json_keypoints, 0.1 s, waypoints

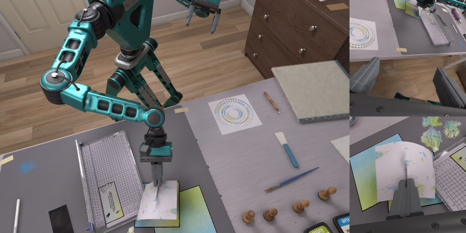R 505 -567 873, 31 -62 -72, -90 -44 0, 1. L 388 20 1038, 12 -82 -56, -89 -34 31, 94. Camera 703 -733 1555, -32 49 -81, 88 46 -6
{"right": {"points": [467.2, -492.0, 959.0, 514.3, -562.2, 873.1, 495.0, -571.7, 873.1]}, "left": {"points": [373.7, 118.6, 1105.0, 337.1, 0.8, 1055.9, 438.4, 39.2, 1020.4]}}

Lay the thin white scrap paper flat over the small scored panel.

{"right": {"points": [452.0, -497.3, 957.1, 500.5, -566.5, 871.1, 480.0, -577.0, 871.1]}, "left": {"points": [373.8, 118.6, 1104.9, 337.1, 0.8, 1055.8, 438.4, 39.2, 1020.3]}}
